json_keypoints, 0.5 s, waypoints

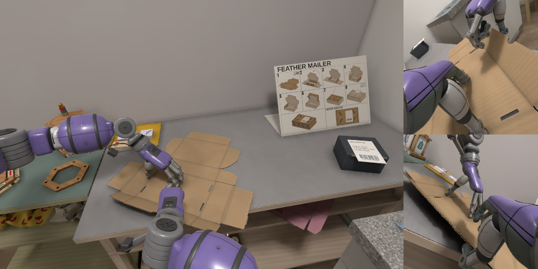R 454 -41 31, 36 16 -92, 84 37 39, 31, tips 17 14 108, 16 78 108, 6 43 74, -10 40 66. L 557 56 17, 1 -1 -100, -3 100 -1, 96, tips 15 12 123, 21 -106 124, 4 -107 125, -13 -107 122. Base. Camera 146 -297 558, 75 34 -57, 37 -93 -7
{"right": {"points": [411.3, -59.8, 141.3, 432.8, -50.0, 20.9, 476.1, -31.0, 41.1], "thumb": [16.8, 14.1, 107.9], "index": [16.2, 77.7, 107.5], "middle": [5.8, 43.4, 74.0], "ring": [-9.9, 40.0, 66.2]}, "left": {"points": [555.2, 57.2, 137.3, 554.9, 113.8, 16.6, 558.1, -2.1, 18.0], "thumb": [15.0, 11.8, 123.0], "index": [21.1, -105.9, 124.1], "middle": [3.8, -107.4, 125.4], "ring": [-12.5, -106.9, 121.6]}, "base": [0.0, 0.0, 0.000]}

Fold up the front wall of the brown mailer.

{"right": {"points": [473.8, -55.1, 164.6, 489.8, -52.9, 43.4, 534.2, -47.0, 58.6], "thumb": [15.7, 17.7, 105.9], "index": [15.8, 77.8, 107.5], "middle": [6.0, 43.3, 74.3], "ring": [-9.9, 40.0, 66.3]}, "left": {"points": [556.1, 56.0, 123.7, 554.0, 114.7, 5.8, 557.8, 6.3, 1.7], "thumb": [14.8, 11.8, 123.0], "index": [21.1, -105.7, 124.2], "middle": [1.1, -98.0, 127.5]}, "base": [0.1, 0.0, 0.000]}
